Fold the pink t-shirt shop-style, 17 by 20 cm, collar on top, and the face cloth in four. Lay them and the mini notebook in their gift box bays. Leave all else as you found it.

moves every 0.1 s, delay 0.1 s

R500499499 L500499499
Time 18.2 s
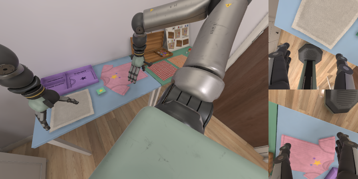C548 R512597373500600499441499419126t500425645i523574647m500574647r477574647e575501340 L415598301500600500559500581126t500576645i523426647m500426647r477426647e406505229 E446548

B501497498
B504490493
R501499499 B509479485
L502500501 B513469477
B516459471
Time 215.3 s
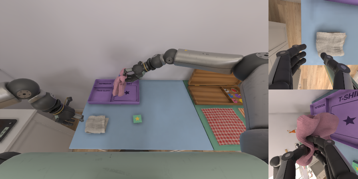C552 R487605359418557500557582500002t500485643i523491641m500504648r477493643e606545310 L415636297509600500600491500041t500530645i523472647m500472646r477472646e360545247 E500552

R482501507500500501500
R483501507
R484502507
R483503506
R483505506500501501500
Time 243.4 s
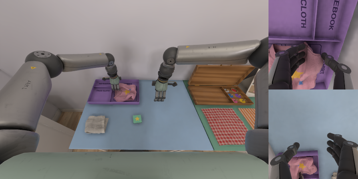C552 R547630342500600500500500400079t500451645i523548647m500548647r477548646e606530307 L465652381500598517500483598044t500532645i523470647m500470646r477470646e422548317 E500552

Lt500495500i500505500m500505500r500505500
Lt500495500i500505500m500505500r500505500
Lt500495500i500505500m500505500r500505500
Lt500495500i500505500m500505500r500505500
Lt500495500i500505500m500505500r500505500
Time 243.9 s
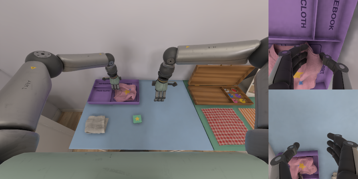C552 R547630342500600500500500400079t500451645i523548647m500548647r477548646e606530307 L465652381500598517500483598029t500525645i523478647m500478646r477477646e422548317 E500552

Lt500495500i500505500m500505500r500505500
Lt500495500i500505500m500505500r500505500
Lt500495500i500505500m500505500r500505500
Lt500495500i500505500m500505500r500505500
Lt500495500i500505500m500505500r500505500
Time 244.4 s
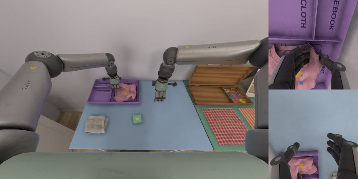C552 R547630342500600500500500400079t500451645i523548647m500548647r477548646e606530307 L465652381500598517500483598016t500518645i523485647m500485646r477484647e422548317 E500552

Lt500495500i500505500m500505500r500505500
Lt500495500i500505500m500505500r500505500
Lt500495500i500505500m500505500r500505500
Lt500495500i500505500m500505500r500505500
Lt500495500i500506500m500505500r500506500
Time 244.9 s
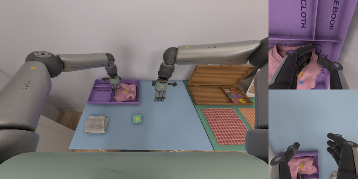C552 R547630342500600500500500400079t500451645i523548647m500548647r477548646e606530307 L465652381500598517500483598003t500512645i523491647m500491647r477490647e422548317 E500552

Lt500494500i500506500m500505500r500506500
Lt500494500i500506500m500506500r500506500
Lt500493499i500505499m500507499r500507499
Lt500496498i500502499m500504498r500503499
Lt500485493i500506497m500510495r500507496
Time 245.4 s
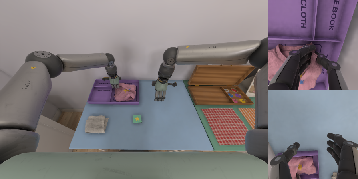C552 R547630342500600500500500400079t500451645i523548647m500548647r477548646e606530307 L465652381500598517500483598001t500511647i523498647m500492649r477496647e422548317 E500552

Lt500476487i500510495m500516493r500512494
Lt500470482i500513493m500519491r500515492
Li500510495m500520491r500513494
Lr500510495
Lt500474484
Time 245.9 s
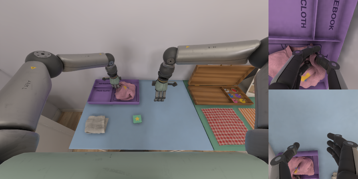C552 R547630342500600500500500400079t500451645i523548647m500548647r477548646e606530307 L465652381500598517500483598000t500506645i523511640m500489649r477503644e422548317 E500552

hold
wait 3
L500491497
L501482496e498487500
L503473495501500500500
L504467493
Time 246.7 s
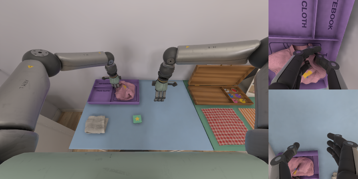C552 R547630342500600500500500400079t500451645i523548647m500548647r477548646e606530307 L465649380500598518500482598000t500505645i523512640m500488649r477504644e421545317 E500552

L505462492501500500500i500499501
L506459492502500500500
L507458491502500500500
L508458490502500500500
L509458490502500499500
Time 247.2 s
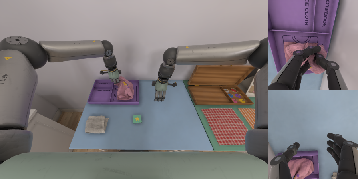C552 R547631342500600500500500400079t500451645i523548647m500548647r477548646e606530307 L469626376500598521500479598000t500505645i523511640m500488649r477505643e416532314 E500552

L510459491503500498500e497477493
L511459490504500498500e500470491
L512459489504500498500e502470491
L514459489504500498500e502475492
L515460490504501498500e504475491
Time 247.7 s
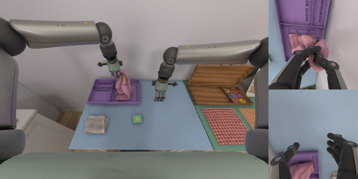C552 R547630342500600500500500400079t500451645i523548647m500548647r477548646e606530307 L475604371503596528499472596000t500504645i523511640m500488649r477505643e415516309 E500552

L515460490504501498500e506472489
L515460490504500498500e506475490
L515461489503500498500e505480491
L515461489503500498500m500524490e506477489
L515461489504500497500e507474486
